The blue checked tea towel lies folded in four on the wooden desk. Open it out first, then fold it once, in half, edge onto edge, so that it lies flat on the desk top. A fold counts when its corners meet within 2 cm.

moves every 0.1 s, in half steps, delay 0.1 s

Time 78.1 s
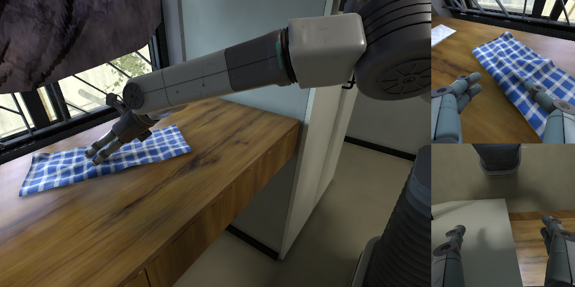C531 R599541449500600500438500421126t500425646i512574647m488574647e678498503 L434582383425564515528510596075t500546645i512455647m488455647e559515333

L518514535492528486500i500512500m500512500
L517514536492532486500t500497500i500502500m500502500
L517514539492534485500t500494499i500505499m500504499
L517516539492532485500t500499500i500501500m500501500
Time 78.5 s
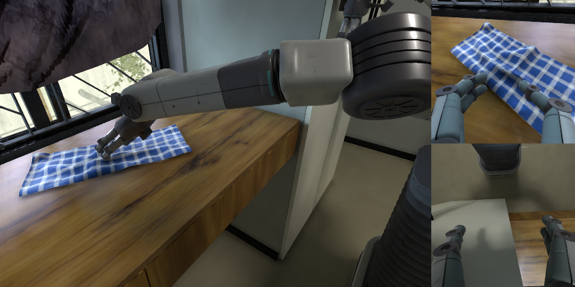C531 R599541449500600500438500421126t500425646i512574647m488574647e678498503 L437586391436573526548512587056t500537645i512464647m488464647e557522331

L516526534492526486500t500496500i500504500m500505500
L514536528492520486500t500500501i500501500m500502500
L513538518493514487500t500498500i500502500m500502500
L510532510495508493500t500501500i500501500
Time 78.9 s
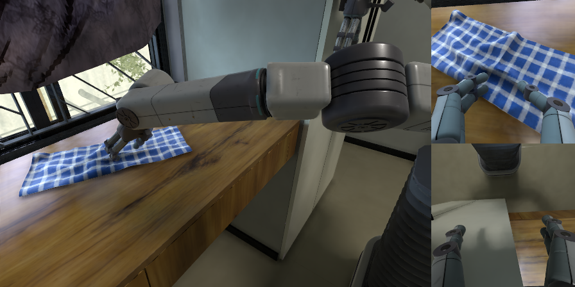C531 R599541449500600500438500421126t500425646i512574647m488574647e678498503 L439593398450581531564510576050t500534645i512467646m488467647e554530337

L507520504497502496500i500500501
L510510503t500501500i500499500
L523502508495496493500
L539498512490492485500
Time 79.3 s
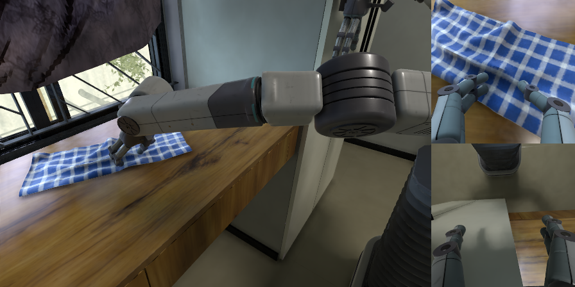C531 R599540449500600500438500421126t500425646i512574647m488574647e678497503 L440598399453583530566510575050t500534645i512467647m488467647e553534340

L554498518486488476500
L564498521483486473500
L568498521484484471500
L570500522486484472500i500501500
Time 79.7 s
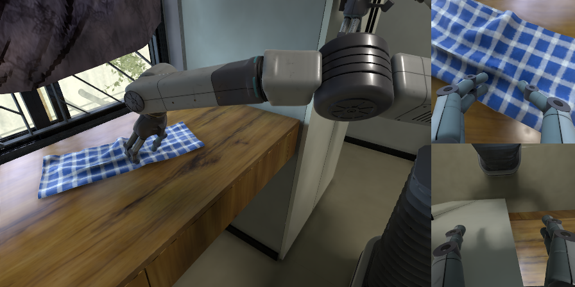C531 R599541449500600500438500421126t500425646i512574647m488574647e678498503 L451598403466592518560507579050t500534645i512466646m488466647e554529346

L578500524488484475500
L587500525492484482500e509472505
L591500525497484489500e505470482
L590500524498486495500m500503500e506480469
